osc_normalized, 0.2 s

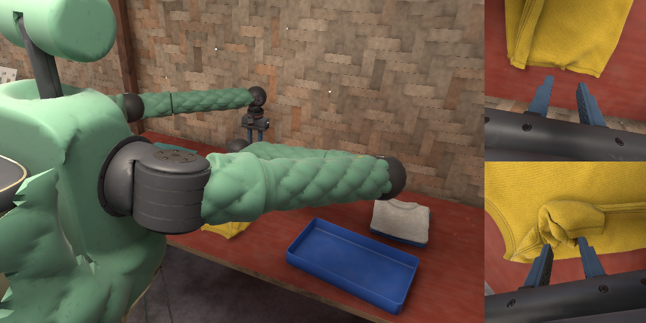R 642 -77 857, 0 0 -100, 100 3 0, 36. L 944 8 945, 0 0 -100, 0 100 0, 34. Base. Camera -329 -599 1644, 77 40 -49, 47 -89 0

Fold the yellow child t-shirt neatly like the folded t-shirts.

[0.007, 0.000, -0.005, 0.006, 0.001, -0.031, 0.34, 0.000, 0.000, 0.000, 0.000, 0.000, 0.000, 0.39, 0.000, 0.000, 0.000]
